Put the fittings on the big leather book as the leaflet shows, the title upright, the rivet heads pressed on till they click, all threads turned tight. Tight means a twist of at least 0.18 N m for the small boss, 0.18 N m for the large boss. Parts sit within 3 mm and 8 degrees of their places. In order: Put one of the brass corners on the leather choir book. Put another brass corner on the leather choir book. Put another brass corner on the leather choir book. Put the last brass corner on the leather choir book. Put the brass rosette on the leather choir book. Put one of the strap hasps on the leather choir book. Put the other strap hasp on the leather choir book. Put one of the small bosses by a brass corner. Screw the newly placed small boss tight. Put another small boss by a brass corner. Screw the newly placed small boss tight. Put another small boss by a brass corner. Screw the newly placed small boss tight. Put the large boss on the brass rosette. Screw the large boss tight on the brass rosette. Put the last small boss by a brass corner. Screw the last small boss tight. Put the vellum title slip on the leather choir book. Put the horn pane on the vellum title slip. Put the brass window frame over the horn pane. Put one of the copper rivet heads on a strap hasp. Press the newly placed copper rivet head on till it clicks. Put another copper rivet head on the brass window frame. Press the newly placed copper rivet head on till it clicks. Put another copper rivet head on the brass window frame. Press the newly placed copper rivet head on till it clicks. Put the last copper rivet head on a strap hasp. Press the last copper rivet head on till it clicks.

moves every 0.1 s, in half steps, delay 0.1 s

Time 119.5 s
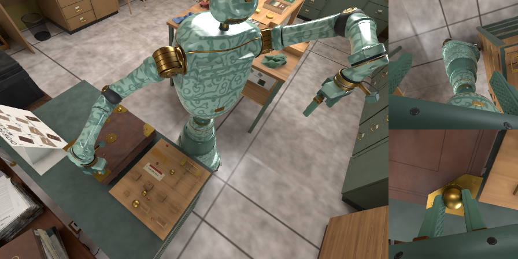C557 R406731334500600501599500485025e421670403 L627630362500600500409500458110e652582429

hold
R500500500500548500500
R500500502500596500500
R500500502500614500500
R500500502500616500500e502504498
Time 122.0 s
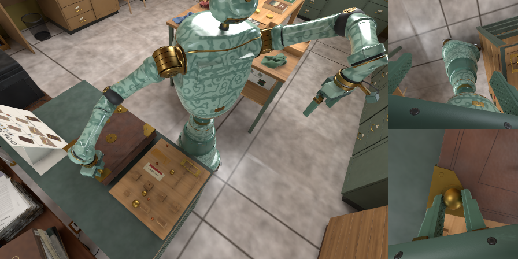C557 R406732334500600501524499597025e422672403 L627630362500600500409500458110e652582429

R500500500500562500500
R500500502500522500500
hold
hold
R502500502500500500510
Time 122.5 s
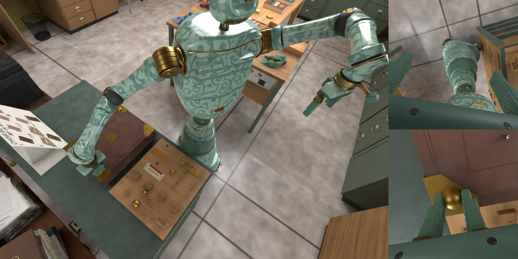C557 R406732334500600501558499581025e422672403 L627630362500600500409500458110e652582429

R502500500500500500508
R500500500
hold
R500500500500492500500
R500500502500452500500
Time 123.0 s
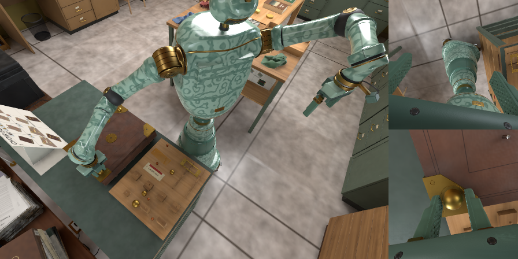C557 R406732334500600501558499582033e422673403 L627630362500600500409500458110e652582429

R500498502500408500500
R500498500500388500500e500500500
R500498500500384500500
R500500500500384500500
R500500500500384500500
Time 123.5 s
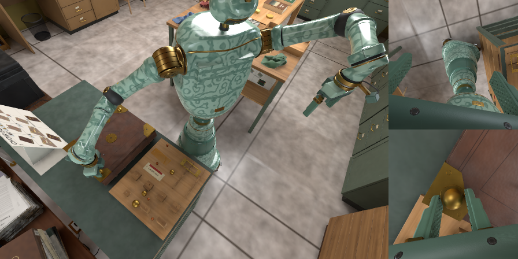C557 R406732334499600501473499596033e422672403 L628630362500600500409500458110e652582429

R500500500500384500500e500500500
R500498502500384500500
R500498502500384500500
R500498500500384500500e500500498
R500500500500384500500
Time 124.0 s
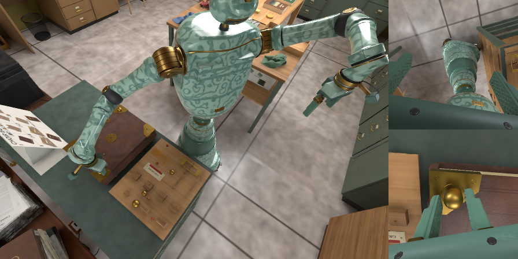C557 R406732334500600501402500521033e421671403 L628630362500600500409500458110e652582429

R500500500500382500500
R500500502500382500500
R500500502500384502500e500500498
R500498500500384502500
R500498500500384500500
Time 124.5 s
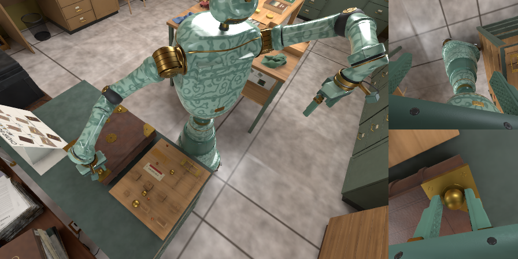C557 R406732334500600501428501430033e421671403 L627630362500600500409500458110e652582429

R500500500500384500500e500502500
R500500500500384500500
R500498500500384500500
R500498500500384500500
R500500502500384500500e502502502
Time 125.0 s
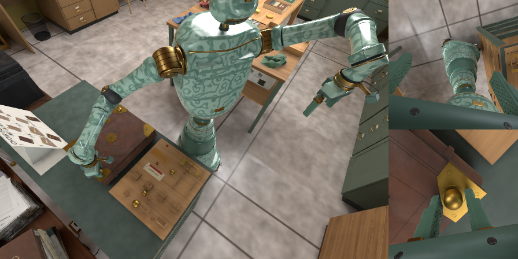C557 R406732334500600502538502408033e421670403 L627630362500600500409500458110e652582429

R500500502500384500500
R500500500500384500500
R500500500500390500500
R500500500500416500500
R500498500498448500467e504506502
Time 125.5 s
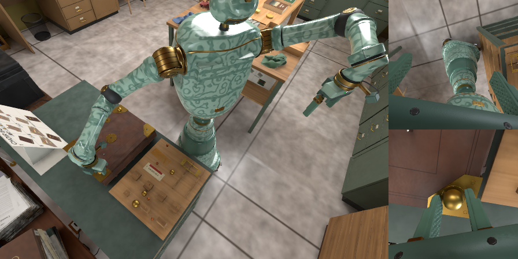C557 R406732334499600502598501479033e420670403 L627630362500600500409500458110e652582429

R500498500498476500500
R500500502500492500500
hold
R500500502500508500500
R500500502500550500500
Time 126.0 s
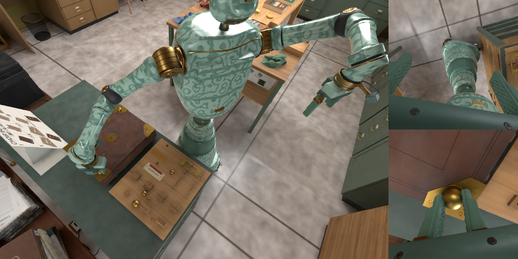C557 R406732334499600501600501504024e421670403 L627630362500600500409500458110e652582429

R500500502500592500500
R500500502500612500500
R502500500500616500500e504504498
R502500500500616500500
R502500502500616498500
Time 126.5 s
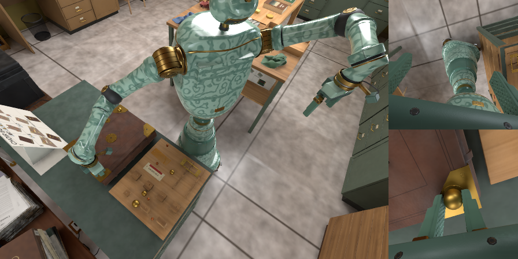C557 R406732334499600501565502424024e421670403 L627630362500600500409500458110e652582429

R500500502500616498500
R500500502500616500500e504506500
R500500502500616500500
R502500500500618500500
R502500500500618500500
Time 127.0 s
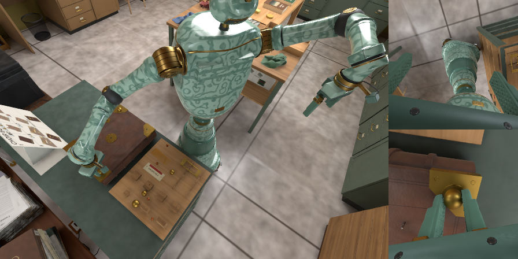C557 R406732334500600502474501404024e421671403 L628630362500600500409500458110e652582429

R502500500500616500500e502504500
R500500500500616500500
R500500500500616500500
R500500500500616500500e504504500
R500500500498616500500
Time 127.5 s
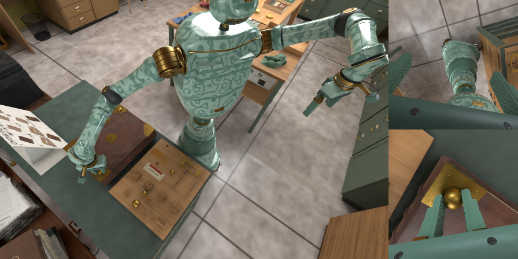C557 R406732334500600502401500490024e421671403 L628630362500600500409500458110e652582429

R500500500498616500500
R500500500500616500500
R500500500500616500500e504506498
R500500500500616500500
R500500500500616500500
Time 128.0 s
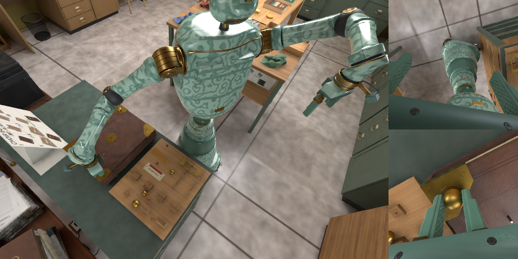C557 R406732334500600501444499583024e422672403 L627630362500600500409500458110e652582429

R500500500500618500500
R500500500500618500500e506506501
R500500500500610500500
R500500500500584500500
R500500502500552500500
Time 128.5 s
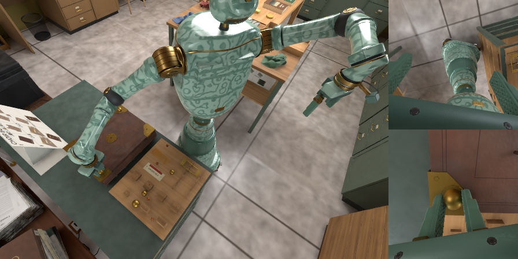C557 R406732334500600501544499590024e423673403 L628630362500600500409500458110e652582429

R500500502500524500500
R500500500500508500500
hold
hold
R500500500500500500510
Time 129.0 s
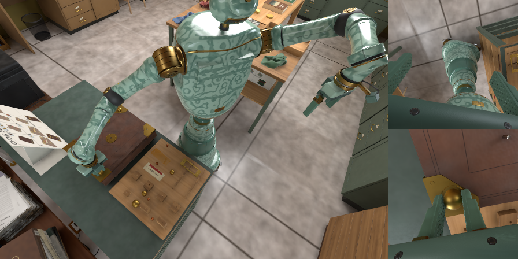C557 R406732334500600501558499581024e423673403 L628630362500600500409500458110e652582429

R500500502500500500508
hold
hold
R500500500500492500500
R500500500500452500500
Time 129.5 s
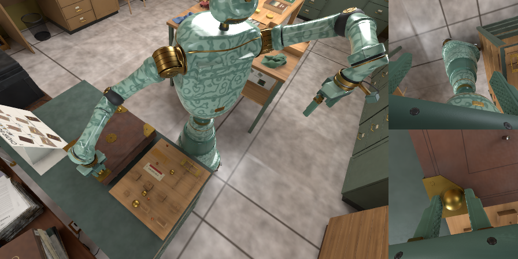C557 R406732334500600501558499581032e423673403 L627630362500600500409500458110e652582429

R500498500500408500500
R500498500500388500500e500502500
R500500500500384500500
R502500500500384500500
R500498500500384500500
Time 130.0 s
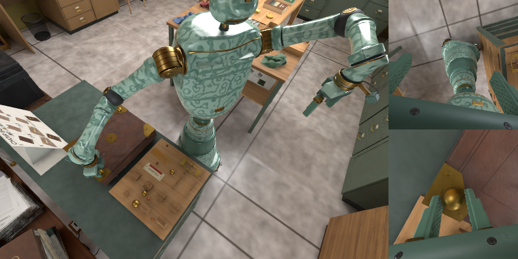C557 R406732334500600501473499596032e422673403 L628630362500600500409500458110e652583429

R500498500500384500500
R500500502500384500500e502502500
R500500502500384500500
R500500500500384500500
R500500500500382500500
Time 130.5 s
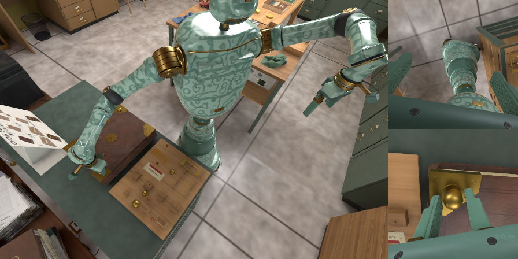C557 R406732334500600501405500532032e422672403 L627630362500600500409500458110e652582429

R500498500500384500500e500500498
R500498500500384500500
R500500500500384500500
R500500502500384502500
R500498502500384502500e500502502
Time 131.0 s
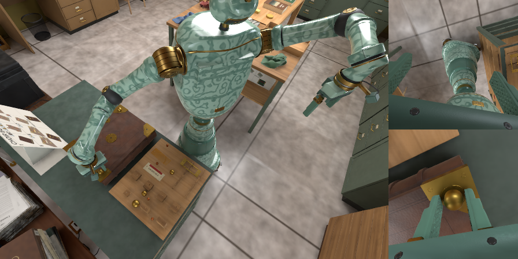C557 R406732334500600502436501423032e421671403 L628630362500600500409500458110e652582429

R500498500500384500500
R500500500500384500500
R500500500500384500500
R500500500500384500500e502500500
R500498502500384500500
